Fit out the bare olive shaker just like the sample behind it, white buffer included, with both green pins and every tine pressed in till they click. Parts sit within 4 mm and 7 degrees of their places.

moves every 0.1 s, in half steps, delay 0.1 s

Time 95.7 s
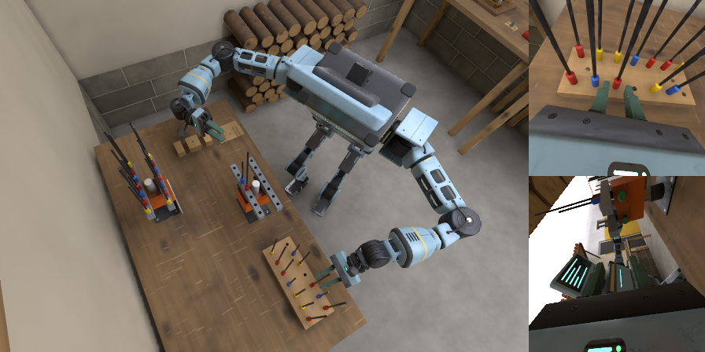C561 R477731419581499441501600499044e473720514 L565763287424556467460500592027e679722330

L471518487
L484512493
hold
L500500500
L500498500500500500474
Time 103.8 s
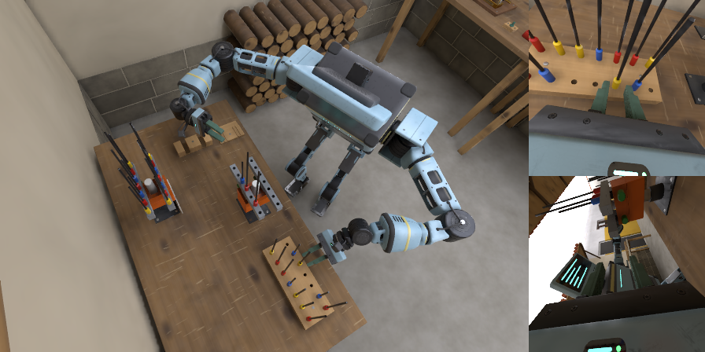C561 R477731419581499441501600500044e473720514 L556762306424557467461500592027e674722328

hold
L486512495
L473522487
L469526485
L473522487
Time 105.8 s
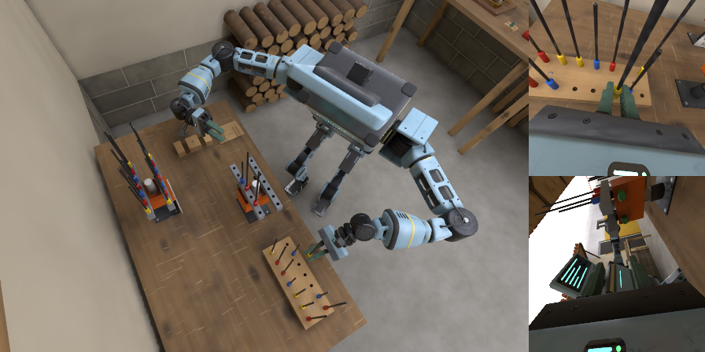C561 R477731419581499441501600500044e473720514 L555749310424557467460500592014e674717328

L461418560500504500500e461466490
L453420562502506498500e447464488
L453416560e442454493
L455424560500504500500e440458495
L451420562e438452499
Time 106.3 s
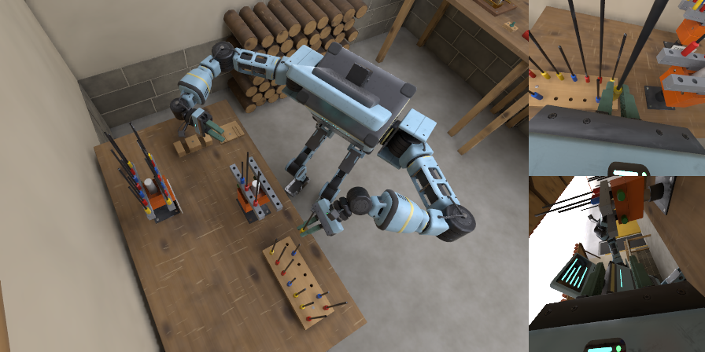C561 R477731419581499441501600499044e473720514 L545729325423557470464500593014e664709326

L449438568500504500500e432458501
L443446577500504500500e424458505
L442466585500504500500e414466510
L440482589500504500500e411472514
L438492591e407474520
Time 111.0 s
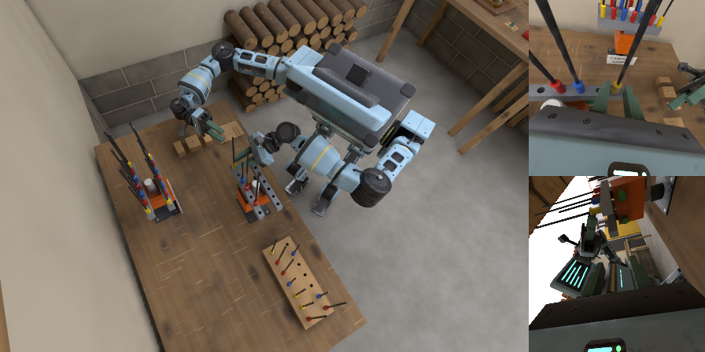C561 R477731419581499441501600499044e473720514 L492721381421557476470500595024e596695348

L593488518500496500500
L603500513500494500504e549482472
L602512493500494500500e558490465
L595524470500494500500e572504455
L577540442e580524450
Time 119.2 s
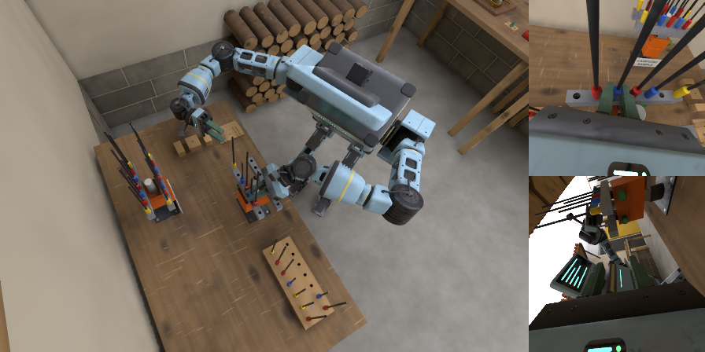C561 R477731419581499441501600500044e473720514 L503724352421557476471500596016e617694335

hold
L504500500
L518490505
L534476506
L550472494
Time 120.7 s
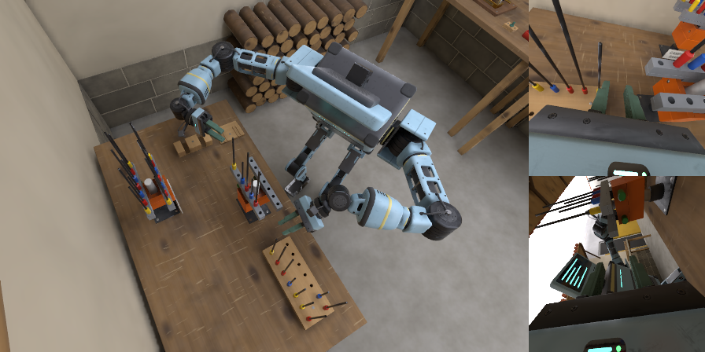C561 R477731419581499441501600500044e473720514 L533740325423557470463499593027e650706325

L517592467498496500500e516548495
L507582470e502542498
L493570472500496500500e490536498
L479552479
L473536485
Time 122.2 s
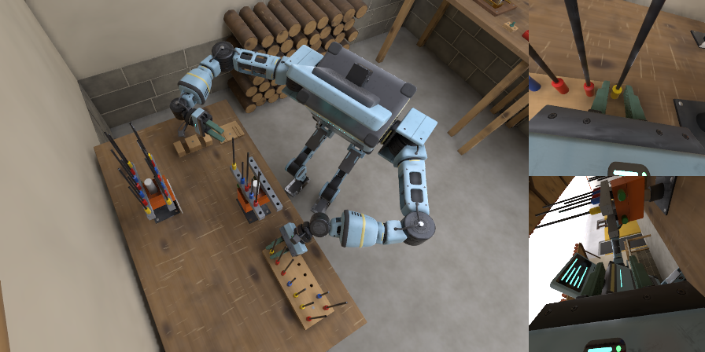C561 R477731419581499441501600500044e473720514 L524767314424557467460500592027e640721325

L500500500500500500474
hold
L500500500
hold
L500496500
L500478500e498478500
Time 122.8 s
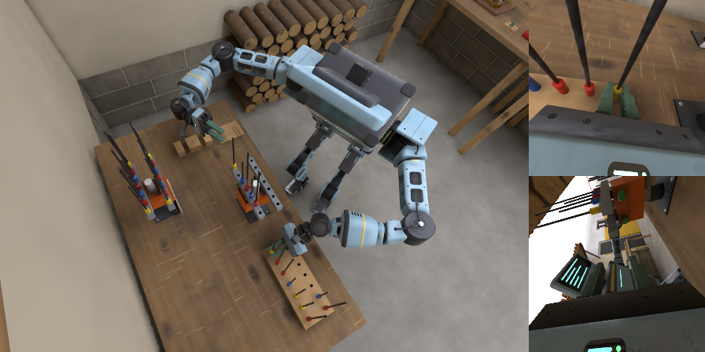C561 R477731419581499441501600500044e473720514 L524767313424557467460500592014e640721325

L500456500
L500442502
L498438504500502498500
L493424512e496454502
L487414523500504500500e494448504
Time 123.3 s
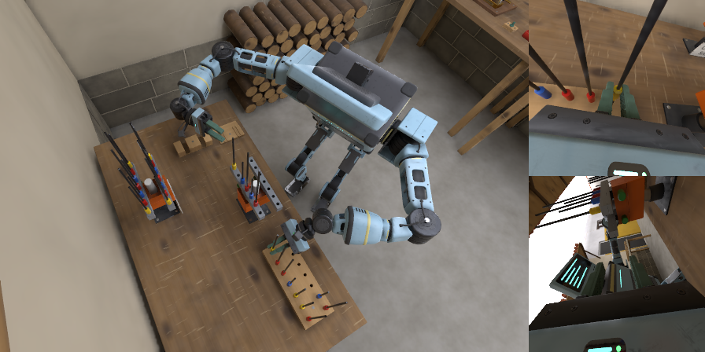C561 R477731419581499441501600500044e473720514 L524756314424557467460500592014e641714325

L485410529500504500500e490446506
Re500502500 L485410529500504500500e488446509
L483410529502504500500e488450511
L481408529500506500500e487450513
L480418537500506498500
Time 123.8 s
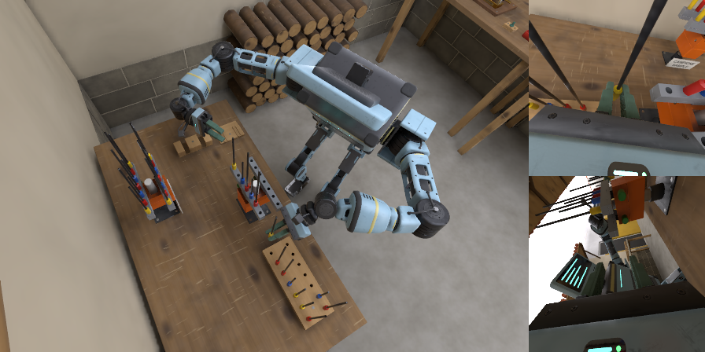C561 R477731419581499441501600500044e473720514 L520732321423557470464500593014e638700327

L474426547500506498500
L467446562500506500500
L463468566500506500500
L474498547500506500500
L487518523e486498505
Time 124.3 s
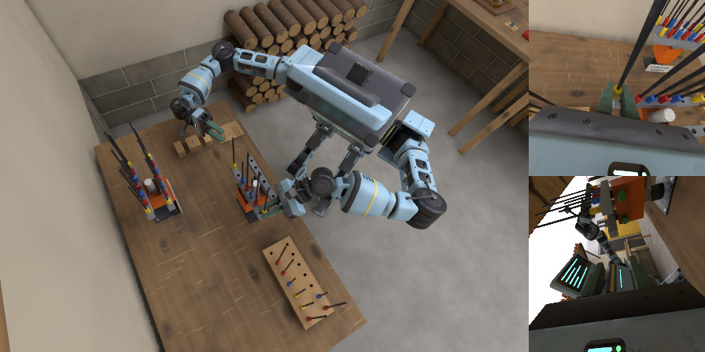C561 R477731419581499441501600500044e473720514 L511715336422557475470500595014e628691332

L496520506e498502500
hold
hold
hold
L502504498
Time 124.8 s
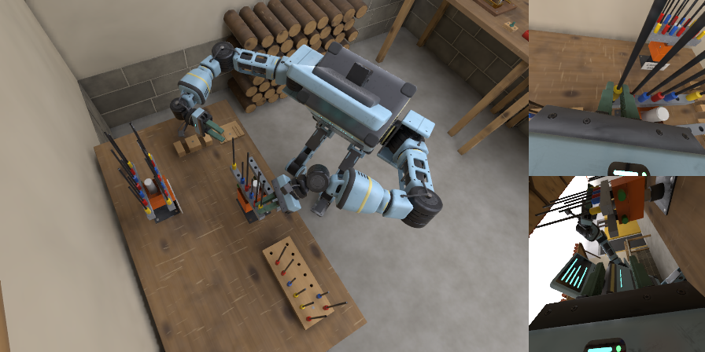C561 R477731419581499441501600500044e473720514 L511718338422557476471500596014e628691332

L504508498
L502514500500500502500
L500520500
L500526500
L500528500
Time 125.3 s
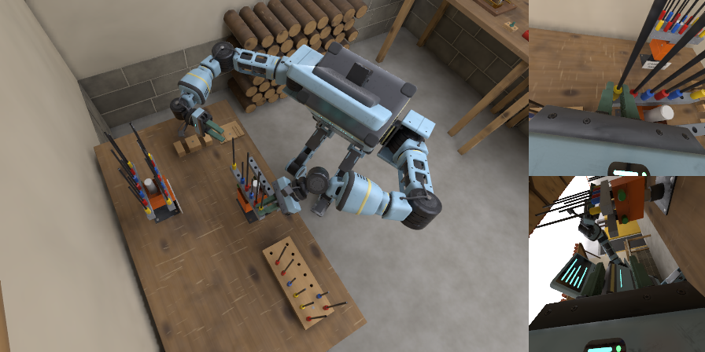C561 R477731419581499441501600500044e473720514 L511722337421557476471500596014e629693331

L502532498502500500500
L502532498502500502500
L502524500
L500520500
L500506502
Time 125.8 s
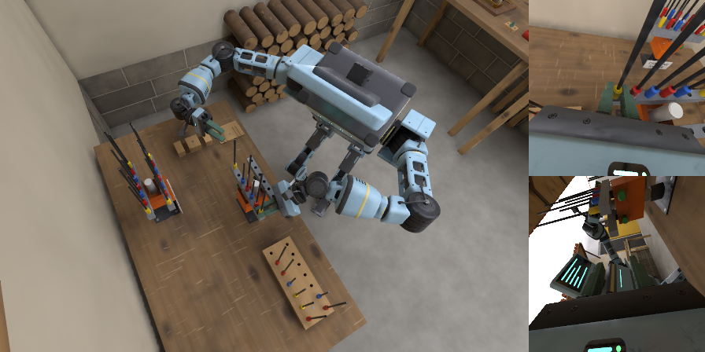C561 R477731419581499441501600499044e473720514 L511725337420555476471499596014e629697329

L500494502500500494500e492484506
L500490504498500494500e494482506
L500492502e494490504
Le500494502
hold
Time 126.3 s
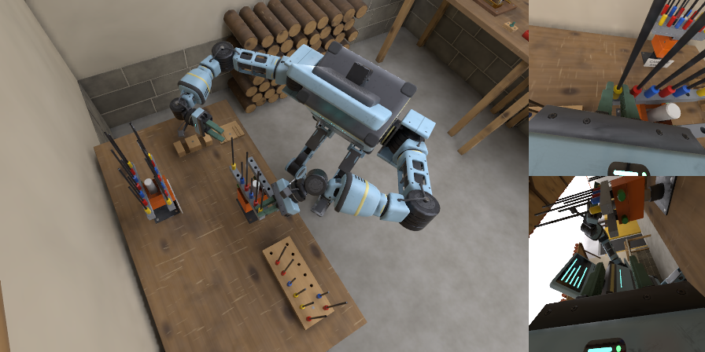C561 R477731419581499441501600500044e473720514 L511724338422557476470500596014e628694330

hold
L502496500500500500510
hold
hold
hold
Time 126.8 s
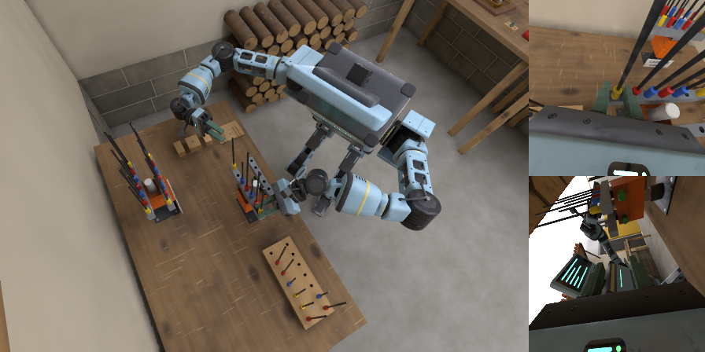C561 R477731419581499441501600500044e473720514 L511724337422557476471500596024e629694331

L502500502
L518488505
L538476506
L558484489
L571504467500498500500
L574524445e581522484
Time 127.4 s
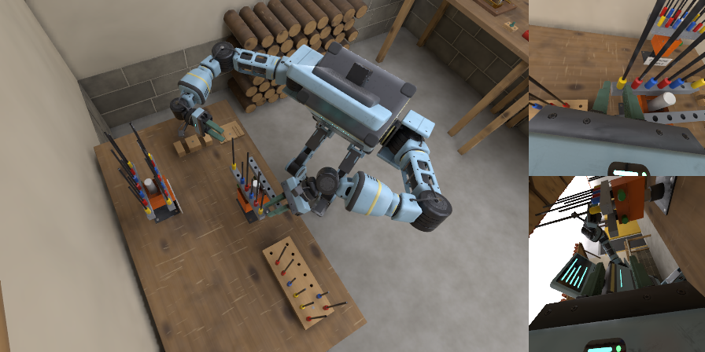C561 R477731419581499441501600499044e473720514 L521721336421557475470500595024e636693329

L571538433500496500500e580526488
L569544427e576530493
L569544425500496500500e578530496
L569542425
L569544427500496500503
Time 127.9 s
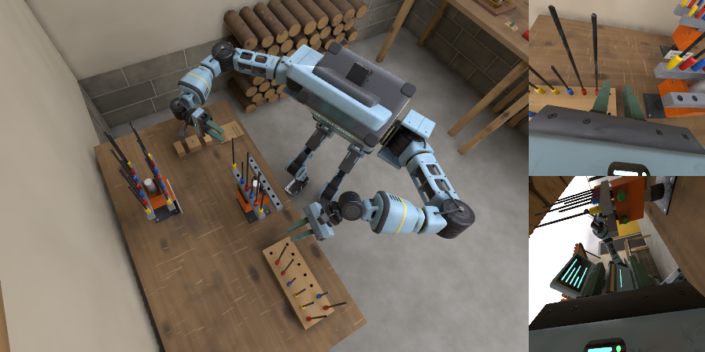C561 R477731419581499441501600499044e473720514 L540731318422556473467500594024e657700326

L569546425
L569542425500496498500
Re500502500 L571542425e557518513
L571542427500496500500e551516514
L571542425e545520514
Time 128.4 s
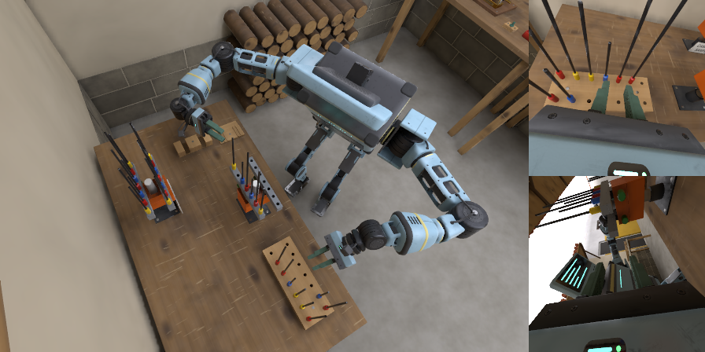C561 R477731419581499441501600500044e473720514 L558743298423557470464501593027e674708328

L569544427502496500500e543520514
L569542427500496500500e533518513
L567544427500496500500
L555544429
L535546438500498500500
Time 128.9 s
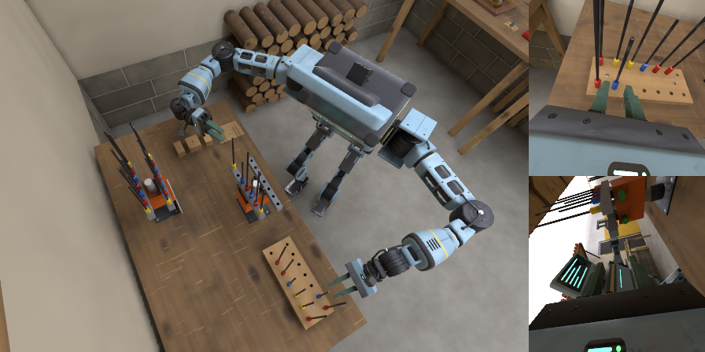C561 R477731419581499441501600500044e473720514 L578755276424557468461500592027e685714332

L504540458
L479532477
L480518491
hold
hold
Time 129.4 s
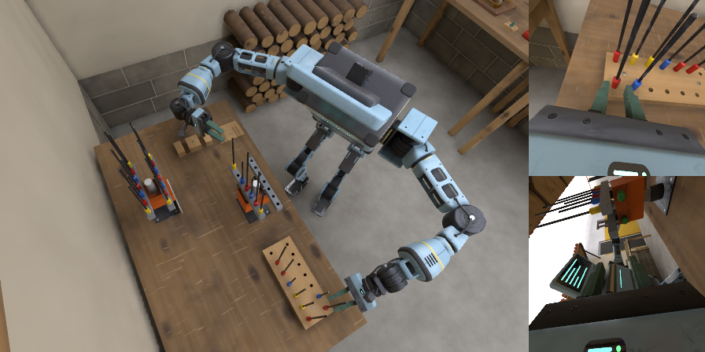C561 R477731419581499441501600500044e473720514 L576762270424557468461500592027e681717330

hold
L486510493
L473518487
L467522485
L471520487
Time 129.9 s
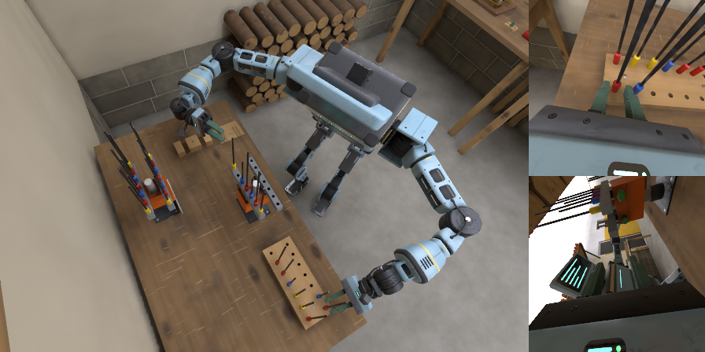C561 R477731419581499441501600500044e473720514 L573765268424557468461500592027e677718329

L484512493
hold
L500498498
L500498500500498502473
L500500500
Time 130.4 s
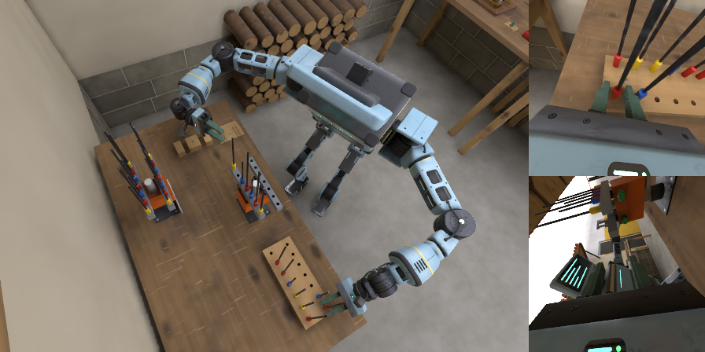C561 R477731419581499441501600500044e473720514 L570767267424557467460500592026e673719328

L500502500500500500500
L500500500
L500496500
L500478500
L504458502
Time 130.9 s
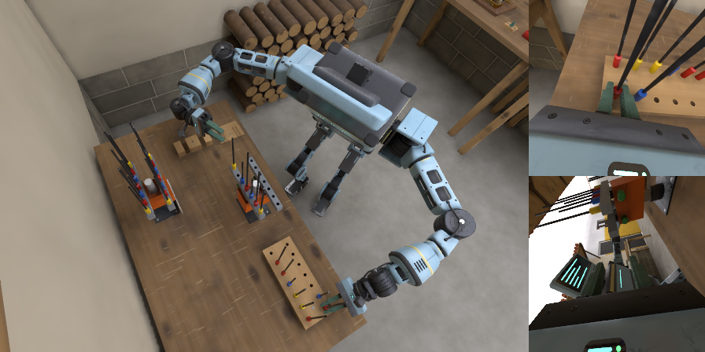C561 R477731419581499441501600500044e473720514 L569765267424556467460500592014e673719328

L522450509
L537450520e543474514
L532448539
L509444556500502500500
L481446569
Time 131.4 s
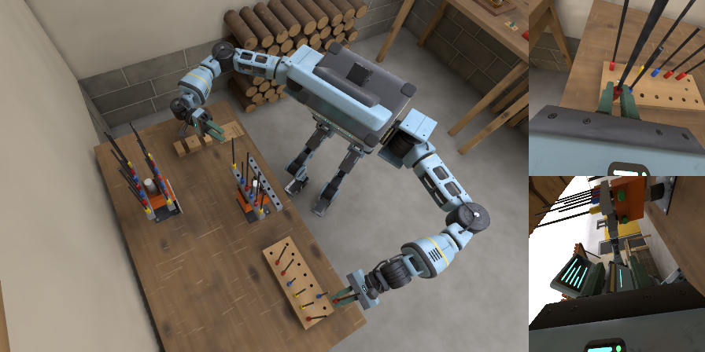C561 R477731419581499442501600500044e473721514 L576752273424556467460500592014e681714330

L459452576500502500500
L450454580500502500500
L448454580500504500500
L448454580e474472493
L447452578
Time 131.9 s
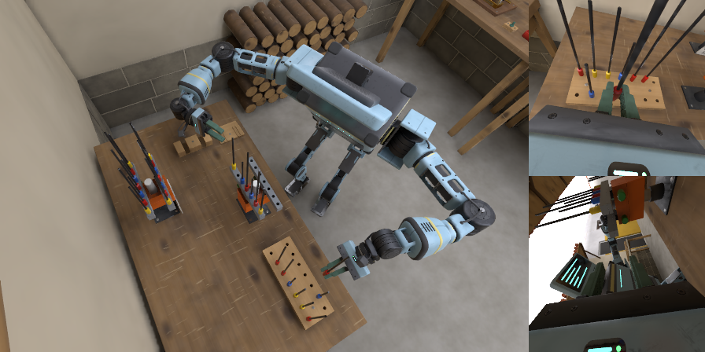C561 R477731419581499441501600500044e473721514 L564739294423556469462500593014e682708331

L448452580500502498500
L448454580502504498500
L447454578e454466492
L447454578500504500500e452464494
L449454578e446464496
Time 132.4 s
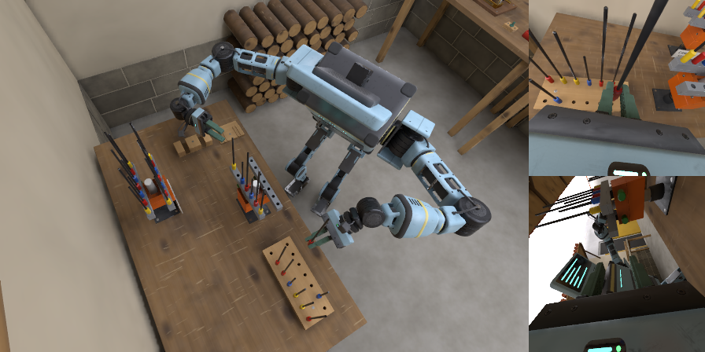C561 R477731419581499442501600499044e473721514 L550727315423557471464500593014e671700329

L450456580500502500500e438464499
L448458580500502500500e434458503
L444464583500504500500e430460505
L442476585e424462509
L442486585500502500500
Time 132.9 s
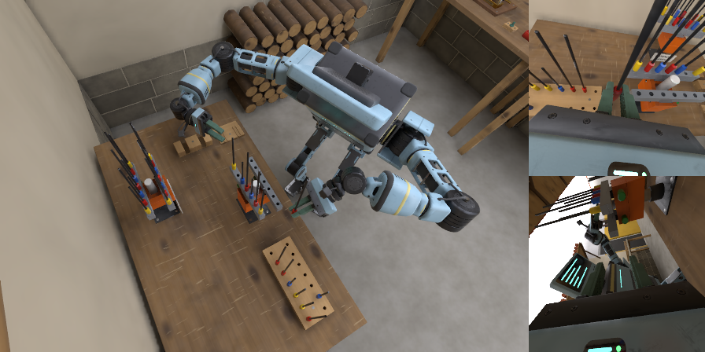C561 R477731419581499441501600500044e473720514 L536716337423557473467500594014e654690329

L442494587500502500500
L440496587500504500500e415478520
L440500587e413478526
L440500587500502500500e413478532
L440500587e414484536
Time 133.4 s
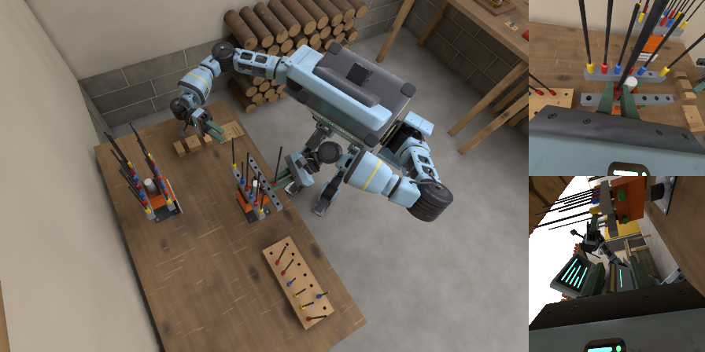C561 R477731419581499442501600500044e473721514 L520715360422557474469500595014e631683334

L438500579500504502500e418486542
L437504557
L433504531500502500500
L432508507
L436510491
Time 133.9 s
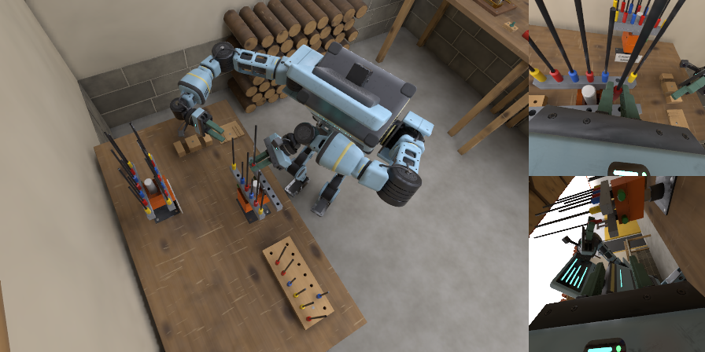C561 R477731419581499442501600500044e473721514 L503715375422557476470500596014e610681344

L445510482
L455506484
L476502491
L492500496
hold
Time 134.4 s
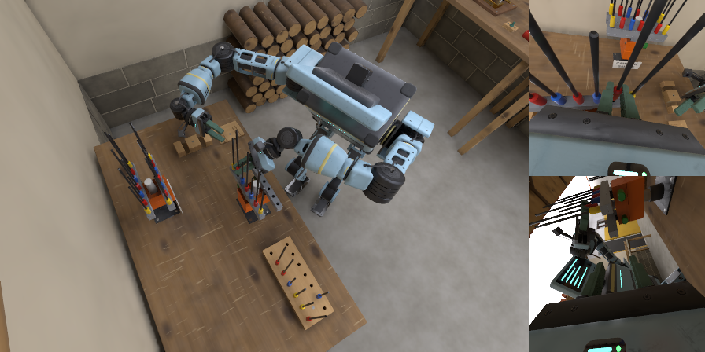C561 R477731419581499441501600500044e473721514 L491717372422557476471500596014e602685348

hold
L500508502
L498514502e500500500
L498518502
L498520500
L500526500
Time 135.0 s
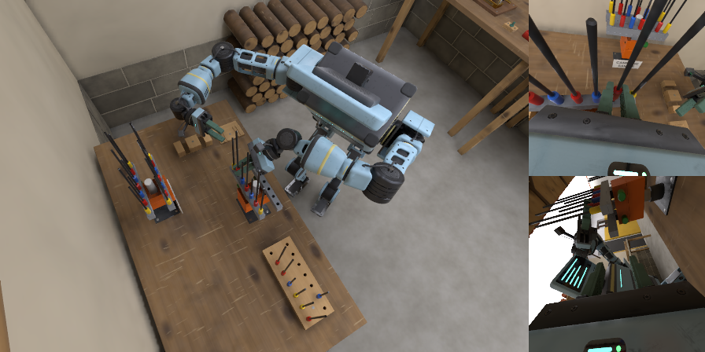C561 R477731419581499441501600499044e473720514 L491720372422557476471500596014e601685348

L500530500
L498530500
L498530502498500498500
L500530500
L500526500500500496500
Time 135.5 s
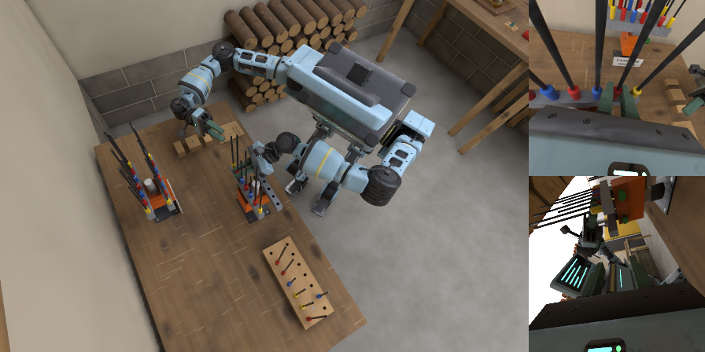C561 R477731419581499441501600499044e473720514 L491725373421556475471501596014e600688347

L500512498504500496500
L500500496506500498500
L500498496e504494500
hold
L500500502
